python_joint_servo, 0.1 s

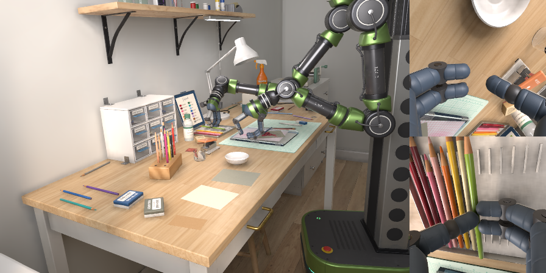R joints 1 30 71 51 -81 110, 687 -118 761, 8 23 -97, -34 -91 -24, 0, tips 0 -8 129, 12 7 131, -12 7 131. L joints -4 -15 132 -17 -54 -156, 500 220 817, 42 0 -91, 87 26 41, 17, tips 0 17 130, 12 -16 131, -12 -17 131. Torso joints 499. Base. Camera 402 1458 1188, 19 -94 -28, -98 -18 -6
right.servo_j([0.022, 0.521, 1.238, 0.885, -1.422, 1.921])
right.gripper.move(0.000)
right.move_thumb(0.000, -0.008, 0.129)
right.move_index(0.012, 0.007, 0.131)
right.move_middle(-0.012, 0.007, 0.131)
left.servo_j([-0.075, -0.261, 2.303, -0.292, -0.950, -2.731])
left.gripper.move(0.017)
left.move_thumb(0.000, 0.017, 0.130)
left.move_index(0.012, -0.016, 0.131)
left.move_middle(-0.012, -0.017, 0.131)
torso.move(0.499)
base.move(0.000, 0.000, 0.000)

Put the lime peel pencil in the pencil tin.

right.servo_j([0.018, 0.513, 1.218, 0.885, -1.394, 1.907])
right.move_thumb(0.000, 0.006, 0.119)
right.move_index(0.012, -0.005, 0.122)
right.move_middle(-0.012, -0.004, 0.124)
left.move_index(0.012, -0.017, 0.131)
left.move_middle(-0.012, -0.017, 0.130)
